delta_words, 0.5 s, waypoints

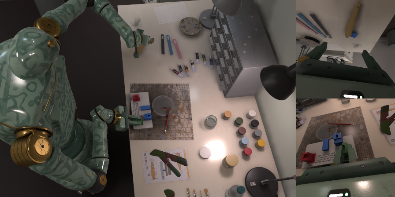R -10 1312 511, 81 57 10, 12 0 -99, 15. L 5 1254 976, 21 74 64, -95 1 31, 110. Base. Camera 1354, 3 90 44, 100 -3 0

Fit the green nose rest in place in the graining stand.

R down 15 near 1 tipaway 0 close 15 L right 0 B500500500
